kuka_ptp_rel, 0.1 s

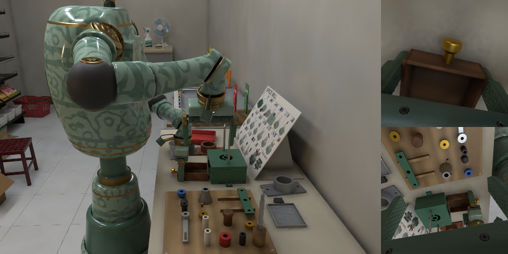R joints 46 83 -48 126 124 -96 -21, 327 -326 1095, 0 25 -97, -100 -1 0, 110. L joints 23 9 -69 96 63 -118 105, 259 -6 833, -3 0 -100, 8 100 0, 91. Torso joints 451. Base. Camera 242 -1132 1431, 4 94 -34, 100 -4 0

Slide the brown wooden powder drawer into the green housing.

R: PTP_REL {A1 0.04, A2 -0.06, A3 0.00, A4 -0.01, A5 0.02, A6 -0.08, A7 0.08}
L: PTP_REL {A1 -0.02, A2 0.28, A3 0.10, A4 -0.12, A5 -0.07, A6 0.33, A7 -0.30}
L: GRIP(80.8)
